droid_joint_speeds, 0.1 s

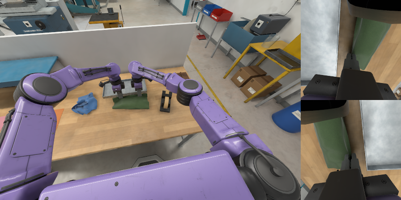R joints 83 0 86 43 -52 -107 -13, 589 -13 43, -15 0 -99, 99 -1 -15, 8. L joints 108 6 35 60 -15 -79 -40, 591 123 45, -14 0 -99, -99 2 14, 2. Torso joints 760. Base. Head -10 55. Camera 121 -12 625, 56 -10 -82, -17 -98 0

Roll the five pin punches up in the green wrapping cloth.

[0.00, -0.02, 0.00, -0.03, 0.00, 0.00, -0.02, 0.94, 0.00, 0.00, 0.00, 0.00, 0.00, 0.00, 0.00, 0.97, 0.000, 0.000, 0.000, 0.00, 0.00, 0.00]
